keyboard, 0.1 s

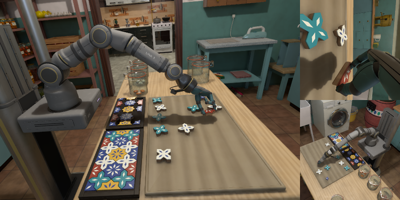R 215 384 641, 24 80 -55, 92 -1 39, 27, tips 13 11 105, 12 65 105, 6 37 53. Base. Camera 1223, -4 44 90, 100 8 0

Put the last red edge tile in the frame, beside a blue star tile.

> a11 r1 w2 e4 x15
